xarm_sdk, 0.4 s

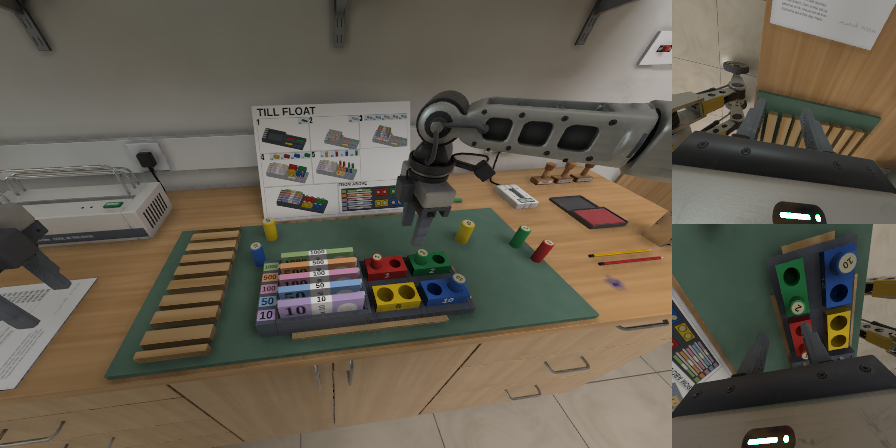R 456 -206 121, 0 0 -100, -100 2 0, 46. L 358 360 146, 0 0 -100, 100 -1 0, 48. Base. Camera 124 -11 436, 76 -10 -65, -13 -99 0
right.set_servo_cartesian([455.6, -206.3, 121.1, -179.9, 0.1, -90.9])
right.set_gripper_position(355)
left.set_servo_cartesian([358.2, 359.7, 145.9, 179.9, 0.1, 89.5])
left.set_gripper_position(373)
base.move(0.0, 0.0, 0.0)

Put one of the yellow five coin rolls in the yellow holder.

right.set_servo_cartesian([485.6, -296.1, 121.4, -179.8, 0.0, -90.8])
left.set_servo_cartesian([358.3, 359.8, 145.8, 179.9, 0.1, 89.6])
base.move(-0.1, 0.0, 0.0)
